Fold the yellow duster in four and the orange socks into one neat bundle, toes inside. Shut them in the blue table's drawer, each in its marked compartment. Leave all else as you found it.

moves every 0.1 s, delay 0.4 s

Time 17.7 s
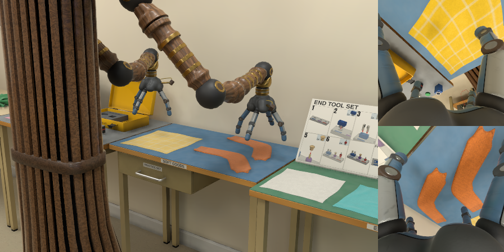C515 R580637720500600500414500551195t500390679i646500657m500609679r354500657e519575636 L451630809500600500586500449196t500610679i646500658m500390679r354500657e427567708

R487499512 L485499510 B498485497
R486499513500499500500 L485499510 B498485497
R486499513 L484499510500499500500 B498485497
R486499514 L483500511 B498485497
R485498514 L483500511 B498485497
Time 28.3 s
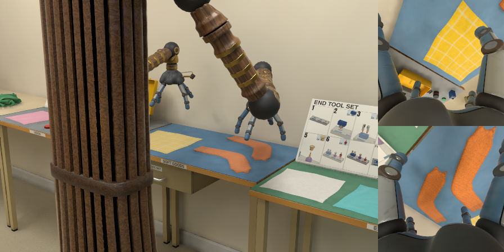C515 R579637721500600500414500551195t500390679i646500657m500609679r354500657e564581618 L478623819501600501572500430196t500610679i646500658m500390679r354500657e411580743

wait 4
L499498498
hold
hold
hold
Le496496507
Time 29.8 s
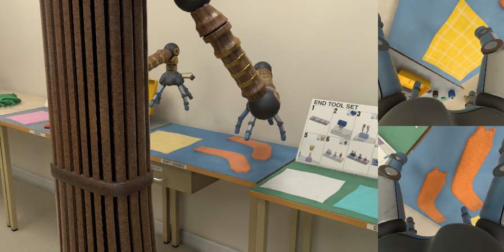C515 R580637721500600500414500551195t500390679i646500657m500609679r354500657e564581618 L478624818500600500572500431196t500610679i646500658m500390679r354500657e407579745

Le486483518
Le486481518
Le487479519
Le487478519
Le489478519
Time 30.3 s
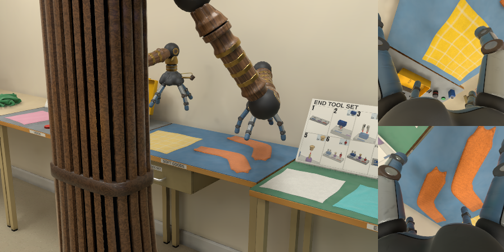C515 R579636721500600500414500551195t500390679i646500657m500609679r354500657e564581618 L478624818500600500572500431196t500610679i646500658m500390679r354500657e398572753

Le490476519
Le491474519
Le492473518
Le494472518
Le496472518
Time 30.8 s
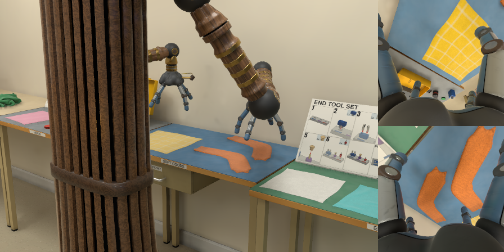C515 R579637721500600500414500551195t500390679i646500657m500609679r354500657e564581618 L477624818499600500572501431196t500610679i646500658m500390679r354500657e389561763

hold
Le502493505
hold
hold
R491499501t500501500m500499500 L505498501t500499500m500501500
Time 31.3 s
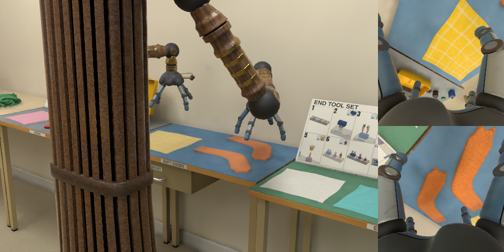C515 R579637721500600500414500551195t500390679i646500657m500609679r354500657e564581618 L477624818499600500572501431196t500610679i646500658m500390679r354500657e384546773

R481497504500501500500t500507500m500494500 L510497503t500493500m500507500
R471496507500502500500t500512500m500488500 L512497504t500488500m500512500
R464496509500502500500t500511500m500489500 L512498505t500489500m500511500
R457495512500502500500t500508500m500489500 L511497504t500492500m500511500
R453494513500502500500t500506500m500489500 L508497503t500494500m500511500
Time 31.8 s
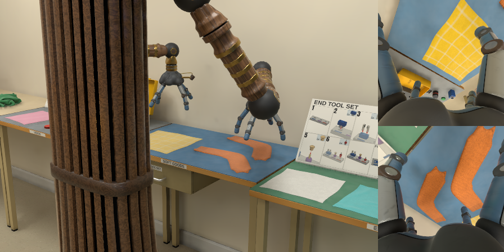C515 R578636721500600500414500551195t500391679i646500657m500609679r354500657e564581618 L478623819500600500572500431196t500609679i646500658m500390679r354500657e384545774

R450494513500502500500t500505500m500489500 Lt500495500m500511500
R451495513500502500500t500506500m500489500 L501499499t500494500m500511500
R452494513500503501500t500507500m500489500 Lt500493500m500511500
R451494513t500508500m500489500e490499522 Lt500492500m500511500
R451495512501502500500t500508500m500489500e491498523 Lt500492500m500511500
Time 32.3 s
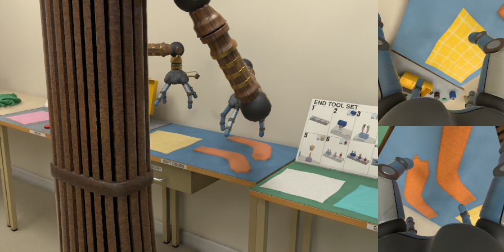C515 R557634728500600500416500555166t500406679i646500657m500592679r354500657e557584625 L484623822500600499572500431167t500594679i646500658m500408679r354500657e391543776

R452494512501503500500t500508500m500489500 Lt500492500m500512500
R452494513t500508500m500488500 Lt500492500m500512500
R451494513500502501500t500508500m500488500 Lt500492500m500512500
R451494513500502501500t500508500m500488500 Lt500492500m500512500
R452494513501502501500t500509500m500488500 Lt500491500m500512500
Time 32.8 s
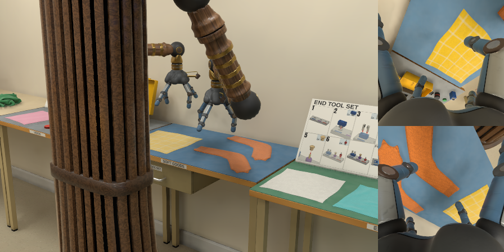C515 R530631736501600500419501559138t500417679i646500657m500575679r354500657e550585636 L485623822500600500572500431138t500583679i646500658m500425679r354500657e391543776

R453494513501503500500t500511500m500494500 Lt500489500m500505500
R452494512501503500500t500512500m500494500 Lt500488500m500505500
R451494512501502501500t500512500 Lt500488500
R452493513501502501500t500502499m500495499e484488530 Lt500498499m500504499
R452494513501502501500t500508498i496500504m500486496r504500504e482486530 Lt500492497i496500504m500514496r504500504
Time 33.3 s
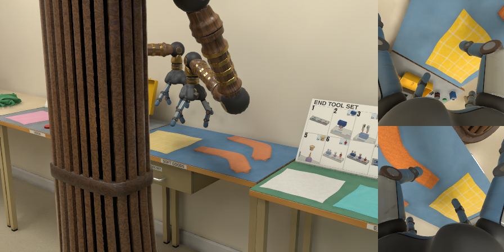C515 R502628744500600499422501563108t500430679i646500657m500557679r354500657e542583651 L485623822500600500572500431107t500570679i646500658m500443679r354500657e391543776

R452494514501502501500t500505500i500500501m500501500r500500501e478486529 Lt500495500i501500500m500501500r499500500
R452494514501503501500t500505499i499500501m500496499r501500501e476486529 Lt500494500i499500501m500505499r502500501
R454494517501503501500t500501501i501500499m500507502r499500499 Lt500502501i501500499m500493502r499500499
R458495522i502500498r498500498 Lt500500501i502500498m500495501r498500498
R463496526 L500498499
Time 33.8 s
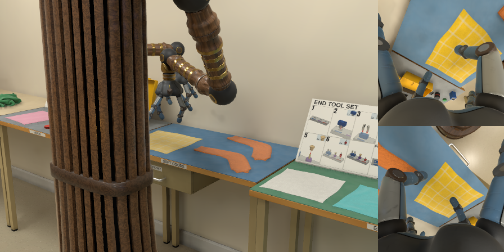C515 R475625752501600499425501567085t500443678i646500658m500548678r354500658e531578668 L485623822500600500572500431086t500556678i645500658m500451678r354500658e391543776

R473498525m500502500 Lt500499500
R482498520
R493498511
R500499503
hold
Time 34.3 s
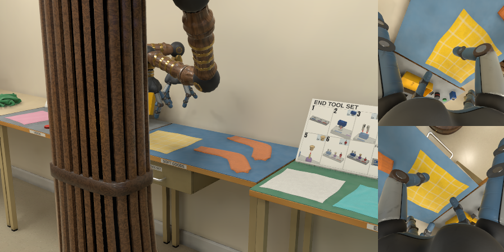C515 R450623763501600499428501569083t500448679i644500660m500551679r356500660e516568685 L485623822500600500572500431084t500552679i644500660m500449679r357500660e391543776

hold
R501499498501500500500
hold
R500501499 L500501498
R500506499e500504503 L500506498e502506501
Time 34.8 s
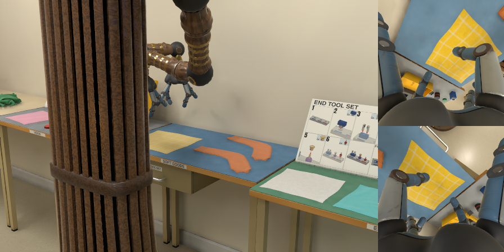C515 R445623769500600499428500569084t500448679i644500660m500552679r356500660e511564689 L485623822500600500572500431084t500552679i644500660m500448679r357500660e391543776

R501514499e500512503 L500513498e502513502
R501520499e499518502 L500520499e503520501
R500525499e498520501 L501525499e504523499
R500524498e498520501 L500524499e503523499
R501520498e499519501 L500519498e502521500
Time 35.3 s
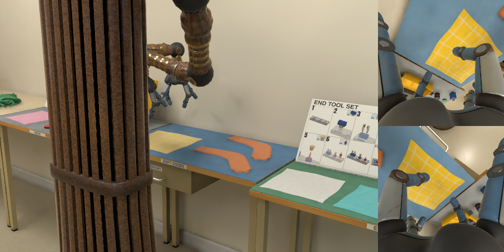C515 R445624769500600500428500569084t500448679i644500660m500552679r356500660e512565689 L485624822500600500572500431084t500552679i644500660m500448679r357500660e391544776

R501518498e499518502 L500517498e502520500
R500518498e499518502 L500517498e502519501
R500519498e499518502 L500519499e502520501
R500519499e499518502 L500519499e503520500
R501518499e499518502 L500517499e502519501
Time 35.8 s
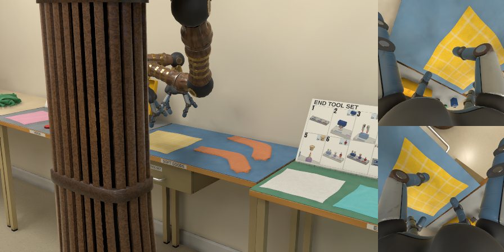C515 R445637770500600500428500569084t500448679i644500660m500552679r356500660e511576689 L485637822500600500572500431084t500552679i644500660m500448679r357500660e391556776

R501512498e499517503 L500512498e501517502
R500505498e499508503 L500505498
hold
hold
R500500498
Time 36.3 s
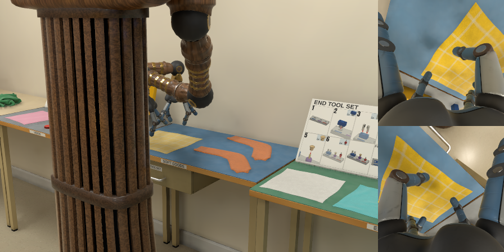C515 R445648769500600500428500569084t500448679i644500660m500552679r356500660e512588689 L485648822500600500572500431084t500552679i644500660m500448679r357500660e391567776

hold
R500501499 L501501499
R500510497 L502510499
R500520495 L502520499
R500523495 L503522498
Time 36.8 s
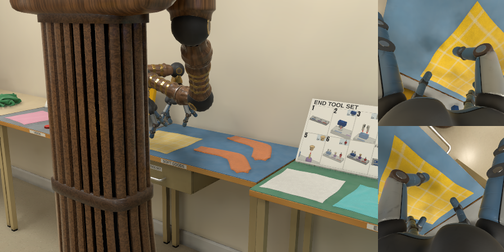C515 R445649769500600500428500569084t500448679i644500660m500552679r356500660e512590689 L485649822500600500572500431084t500552679i644500660m500448679r357500660e391569776

R500519496 L503519498
R500514496 L502515498
R500511497 L500511498e503502499
R500509498500501500500 L500509498
R500508499 L500508499
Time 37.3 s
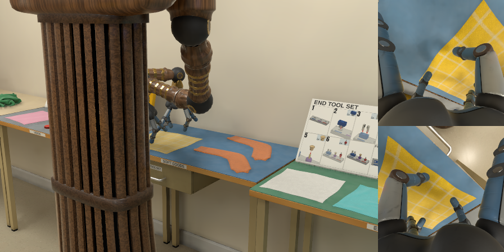C515 R445657768500600500428500569084t500448679i644500660m500552679r356500660e511592687 L485657822500600499572500431084t500552679i644500660m500448679r357500660e393573775

R500506499
L500505498
Lt500498500i502500498m500502500r498500498
Rt500502500i502500498m499499501r498500498 Lt500495499i499500500m500507499r501500500
Rt500505500m500497501 Lt500490498i496500503m500514497r504500503
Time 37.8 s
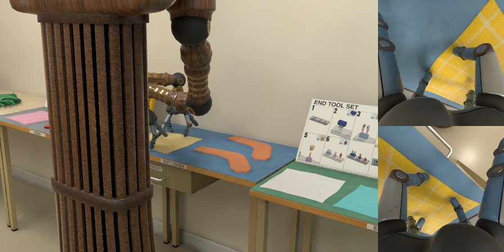C515 R445662768500600500428500570084t500448679i644500660m500551678r356500660e510594686 L486663822500600500572500431084t500552679i644500660m500449678r357500660e395574774

Rt500501500 L500505499t500485496i494500505m500521494r506500505
Rm500496501 Lt500485496i494500504m500521494r505500504
Rt500503499m499498500 Lt500486496i495500503m500515495r504500503
Rt500509498i501500499m499489497r499500499 Lt500489498i496500502m500508499r504500503
Rt500515496i497500502m499481494r503500503 Lt500495500m500502501r504500503
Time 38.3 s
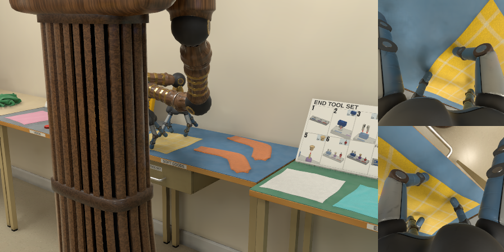C515 R445662768500600500428500570084t500448679i643500660m500551678r357500660e510593686 L486663822500600500572500431081t500550678i639500664m500450678r361500664e395575774

Rt500518495i493500505m499478493r507500505 Lt500499502i503500498m500497504r503500502
Rt500517496i493500506m500484495r508500506 Lt500498501m500498502
Rt500514496i495500503m500491497r508500506 Lt500493499m500507498
Rt500510498i498500501m500493499r508500505 Lt500492498
R499502499t500489504i514500488m500510507r488500490 Lt500493498m500506498r501500500
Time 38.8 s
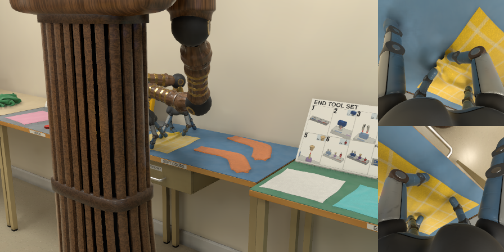C515 R445663767501600499429501570073t500450678i640500662m500542676r359500662e510594686 L487664821501600499572499430042t500534675i625500673m500473672r369500669e395575773

Rt500495503i514500489m500507505r487500490 Lt500498501i503500498m500499502r501500501
Rt500492505i512500490m500511506r487500489 Lt500501502m500495503r503500502
Rt500497504 Lt500503503m500493504r504500502
Rt500498504 Li506500496r499500499
Rt500499501i499500501m500498500r498500498 Lt500503502i508500494m500495503r496500497
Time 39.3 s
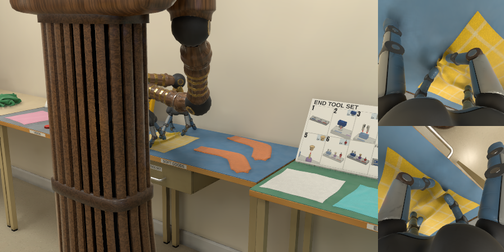C515 R445664768501600499429501570042t500466674i634500667m500527673r367500668e509594686 L486664822501600499572499430032t500529674i626500673m500478672r371500671e395575773

Rt500503499i495500505m500491497r501500500 Li510500493m500495503r496500497
Rt500505498i492500506m500488496r504500503 Li510500492m500496502r495500496
Rt500509496i492500506m500484493r506500504 Lt500498500m500502499
R499504499t500509497i492500506m500488495r504500503 Lt500493498i504500497m500510496r501500500
Rt500509497i492500505m500492496r502500501 Lt500490496i501500499m500514494r507500505
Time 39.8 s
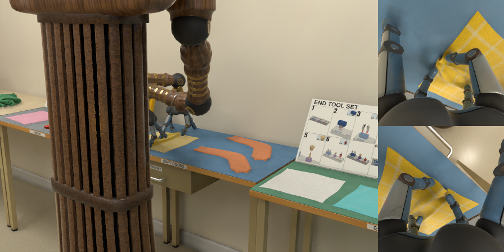C515 R445663768501600499429501570046t500466677i645500658m500532677r359500662e510593686 L486663822501600499572499431037t500529676i628500672m500473675r372500671e395575773

Ri492500505m500496499 L499503499i499500501r508500505
Rt500506499i492500505m500497500r499500499 Lt500493498i498500501m500508497r508500505
Ri492500505m500497500 Lt500496499r506500503
Rt500505499i492500505m500497499r496500498 L499500499501500500500t500496500r506500503
Rt500506499i491500504m500496499 Lt500496499i502500499m500503499
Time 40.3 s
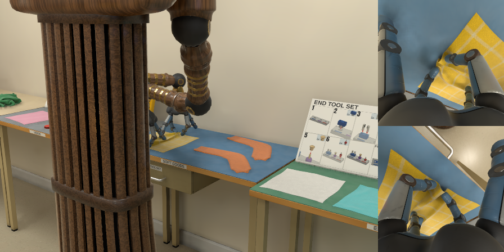C515 R446664767501600499429501570022t500473674i634500667m500514670r371500671e509594686 L487664821501600499572499430024t500524674i632500669m500481672r371500670e395575773

Rt500506499i492500504m500496499 Lt500496499m500504499r506500503
Rm500496500 L500501499t500495499m500505499
Rt500505499m500496499r501500500 Lt500495500m500505500
Rt500505499m500495499 Lt500495499m501505499
Rt500505500m500495499r503500501 Lt500494499m501507498
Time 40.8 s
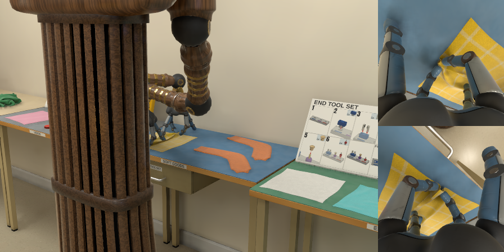C515 R445664767501600499429501570012t500478673i621500674m500510669r372500672e509594686 L486664821500600500572500431009t500517673i625500673m500489669r378501674e395575773

Rt500505500m500494499r505500503 Lt500492498m501508497r505500502
R500501499t500506499m500493498r507500504 Lm501509497
Rt500508498m500492497r506500503 Lt500492497
Rt500509498m500490496 Lm501510494
Rt500509497r503500501 Lt500492496m501511494
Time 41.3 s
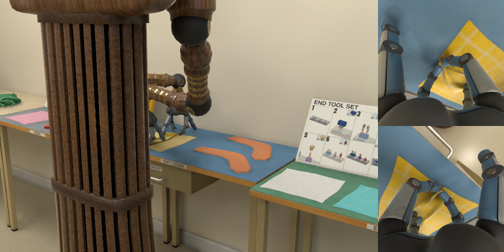C515 R445664767500600499429501570001t500484672i616500677m500505669r373500672e510594686 L486664821500600500572500430002t500514673i628500672m499492671r379500675e395575773

Rm500489494r504500502
Rt500509496m500488493r504500502
Rm500487492
R500503499 L500502500
R500493499 L500492500
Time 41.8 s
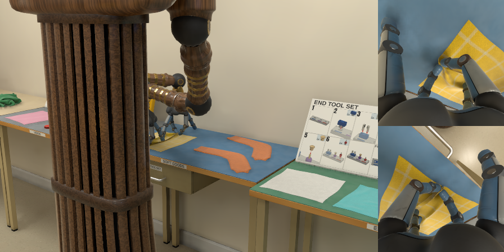C515 R445663767500600500429501570000t500486675i616500677m500506673r380500675e510594686 L486664821500600500572500430001t500511675i628500672m499491673r382500676e395575773

R500480499 L499479499
R497470497t500509495 L497470496m501512493e492489506
R494467494m500486491r501500500 L494466494t500492495e490487506
R488467490 L489465490t500491495e486489504
R483466487 L484466486e481492501
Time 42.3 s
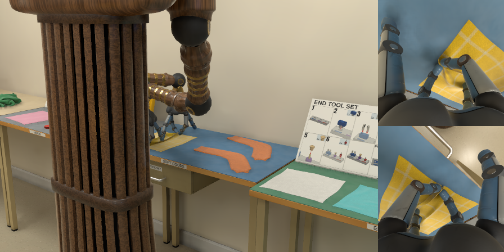C515 R445662768500600500428501570000t500487676i616500677m500507674r383500677e510594686 L486662822500600500572500430000t500512675i628500672m499491674r383500676e395575774

R478467485 L479467484499501500500e477492500
R475467484500501500500 L476467483m501512492
R474468483 L475468482499501501500
R475469482e487489510 L476469481
R479474485499501500500e493485513 L480473484
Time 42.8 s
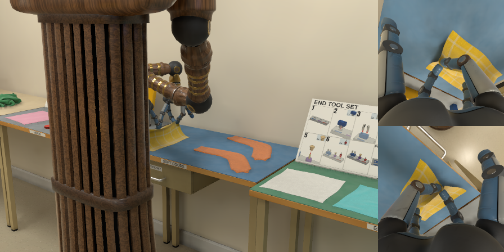C515 R440645764500600500429500570000t500487676i616500677m500507675r385500677e510592688 L481645818501600501572500430000t500512675i628500672m499492674r384500677e385570775

R484480489e497483514 L486480488
R492489493e499489509 L493489493499501501500
L498496497
hold
hold
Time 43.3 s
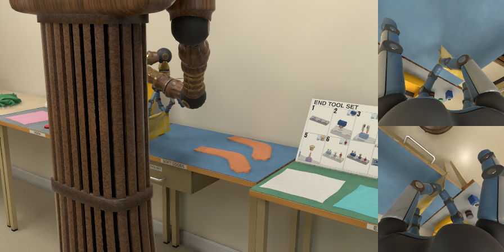C515 R426628756500600501430500571000t500487676i616500677m500507675r385500677e504587693 L468628809501600501571500429000t500511676i628500672m499492674r384500677e370566773

hold
hold
R500499498
R500499497
hold
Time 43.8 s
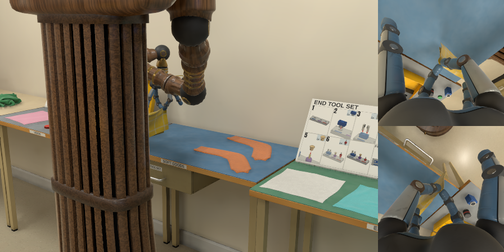C515 R424625755500600500430500571000t500487676i616500677m500507675r385500677e505584695 L466626808500600500570500429000t500511676i628500672m499492674r384500677e369565773

hold
hold
hold
hold
hold
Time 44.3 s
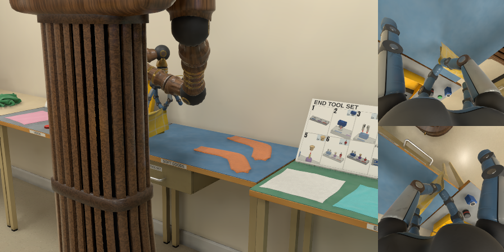C515 R424625754500600500430500571000t500487676i616500677m500507675r385500677e504585695 L466626808500600500570500429000t500511676i628500672m499492674r384500677e369565773

hold
hold
hold
hold
hold
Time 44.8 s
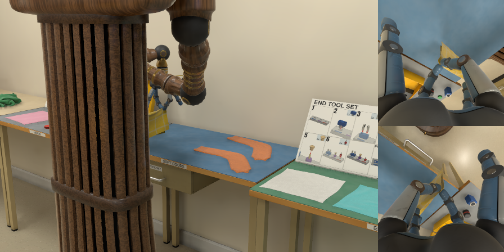C515 R424625754500600500430500571000t500487676i616500677m500507675r385500677e504585695 L466626808500600500570500429000t500511676i628500672m499492674r384500677e369565773

hold
hold
hold
hold
hold
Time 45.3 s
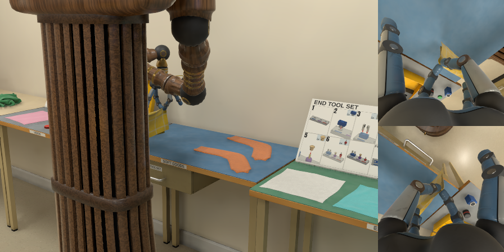C515 R424625754500600500430500571000t500487676i616500677m500507675r385500677e504585695 L466626808500600500570500429000t500511676i628500672m499492674r384500677e369565773

hold
hold
hold
R501500498 L501501498
R507509493e512499500 L507509494
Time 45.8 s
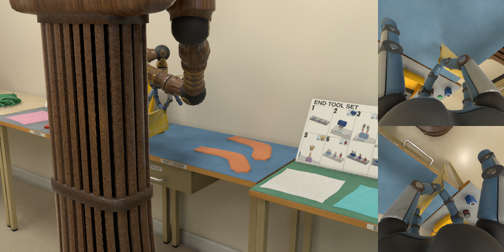C515 R424625754500600500430500571000t500487676i616500677m500507675r385500677e504585695 L466626808500600500570500429000t500511676i628500672m499492674r384500677e369565773

R513519489e524498500 L513518489
R515524488e525501497 L515524487
R514526488e518507492 L514526488
R513527488 L513527489
R513526488 L513526489e511512496
R515525487 L515524487e512511497
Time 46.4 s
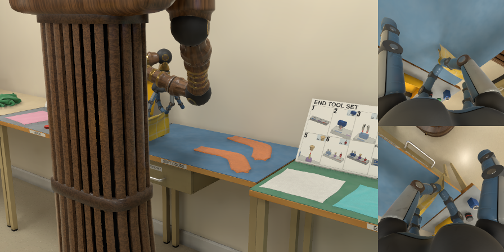C515 R428631751500600500430500571000t500487676i616500677m500507675r385500677e510585694 L470632805500600500570500429000t500511676i628500672m499492674r384500677e371567772

R516524486 L516522486e513511497
R518521485 L518521485e514512496
R519520484 L519520484e516512496
R520518484 L520518483e517510497
R521516483 L521516482e518509498
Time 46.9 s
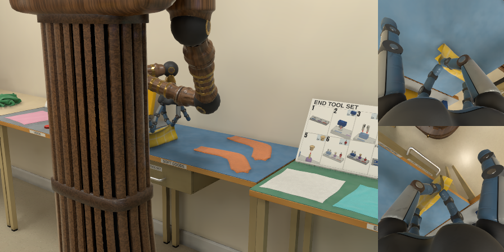C515 R436646745500600500430500571000t500487676i616500677m500507675r385500677e519592686 L478646799500600500570500429000t500511676i628500672m499492674r384500677e377574770

R522514482 L522514482e519509498
R523514481 L523512482e520509497
R521512483 L521510483e519508497
R517509485 L518509485e516506498
R510505491t500505497i508500496m500493495r492500496 L510505491t500495497i505500496m501506496r493500497
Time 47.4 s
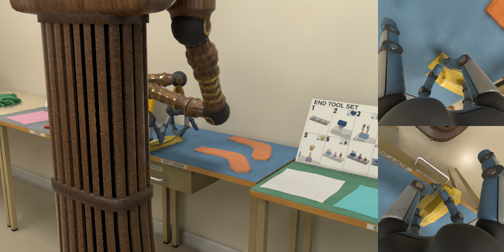C515 R447657737499600500430500571000t500487676i616500677m500507675r385500677e527601674 L489657790500600500570500429000t500511676i628500672m499492674r384500677e386580768

Rt500497501i519500489m500505501r483500491 L503501496t500504501i513500490m501495501r480500489
R500499499t500492503i522500486m500514504r477500487 Lt500510503i512500491m501488504r478500486
R500499499t500491503i519500487m500516505r478500485 L500499499t500511504m501487505r478500484
Rt500494502i512500491m500512504r486500489
Ri508500494m500505501r492500493 Lt500502501i505500496m500496502
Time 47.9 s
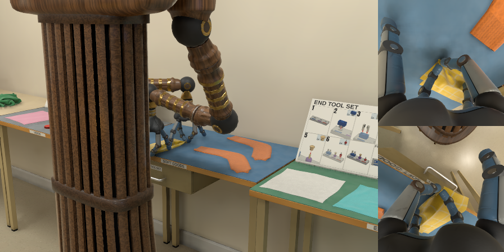C515 R455662730499600500430499571001t500487676i620500675m500507675r380500675e534606663 L498662784500600500570500429001t500512676i629500671m499491674r380500675e395584767

Ri505500496m500501500 Li505500496m500497501
Li505500496m500497501
Li505500495
Li504500496
Li504500496m500497501
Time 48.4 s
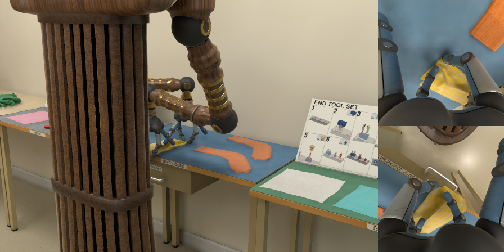C515 R455662730500600500430500571025t500478679i645500659m500522679r355500658e534606663 L498662783500600500570500429023t500523679i639500663m500480678r355500658e395584767

Li503500497
Lm500497502
R500498499 L500498499
R500489500 L499489499i503500497
R501482504500501500500 L496482499i503500497
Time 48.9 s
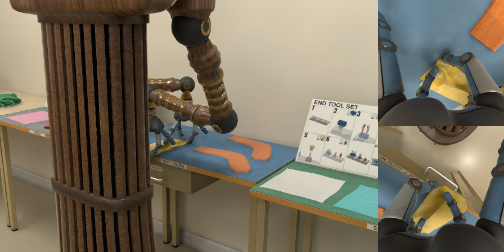C515 R455662730500600500430500571025t500478679i646500658m500522679r354500657e534606663 L498662784500600500570500429024t500522679i642500662m500479678r354500657e395584767

R502485513500505500500 L490485499500505500500i503500497m500501500
R502493521500510500500 L484493500500511500500i503500497m500502499e486491504
R503499525500513500500 L482498501500513500500e484491504
R503501525501512500500 L482501500500512500500i505500496e485493502
R503504517501508500500 L488505499500508500500
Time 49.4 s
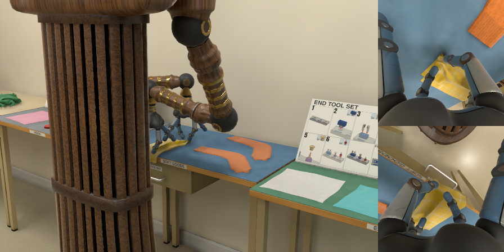C515 R456657732500600500431500572025t500478679i646500658m500522679r354500657e534605665 L496657784500600500569500428026t500522679i639500664m500476680r354500657e394583768

R502508508501504500500 L494507500i505500496
R501511502 L498510498500501501500i505500496
R501511500 L499511499i504500496
R500510499 L500510499500500500500
R500508499 L500508499i504500496
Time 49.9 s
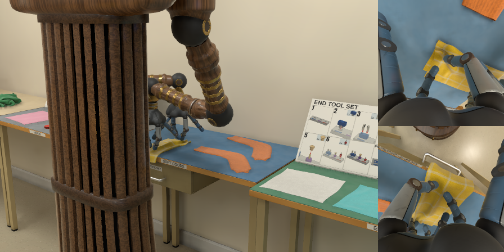C515 R457658744500600499446501584025t500478679i646500658m500522679r354500657e531602672 L488658784501600500554500416025t500522679i641500662m500478679r354500657e385580769

R502505497 L502506498
R504505495 L504506496
R508505493 L508506493
R512504490t500499501 L513506489
R514505488 L515506486e513503501
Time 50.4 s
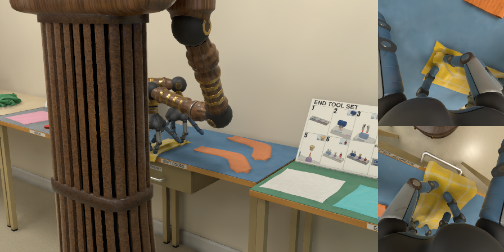C515 R457662745500600500447500584024t500478679i646500658m500522678r354500657e530603671 L488662784500600500553500415024t500522679i642500661m500478679r354500657e385581767

R514504488t500502499i497500503m499494498r503500503 L515506485t500504501m503502500
R513504488t500503499i493500506m498493497r507500506e508502493 L515505485t500503501m505505499
R511501490t500502499 L514503487t500504502m506506499
R507490494i493500506m499497499r507500506 L510494489t500499500i503500497m506509497r501500501
R503479496i493500505r507500505 L504482495t500496498i500500499m502509495r505500504
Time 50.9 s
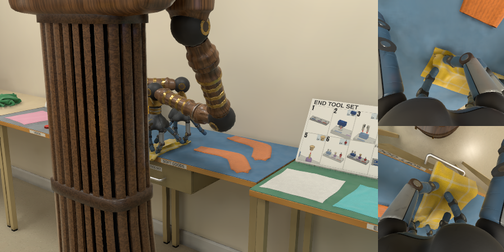C515 R461662741499600501446498584024t500481678i646500658m502524679r354500657e533605666 L492662782499600502554502416026t500520678i643500661m496475679r354500657e389582768

R500474498t500498501i496500503m500501501r505500504 L500475498t500501500i505500496m499500500r500499500
R499476498t500495502i508500493m500504503r491500493 L499476498t500502501i505500496r498500499e499490506
R500485499i511500491 L499485499i505500496r497500498
Li503500497
hold
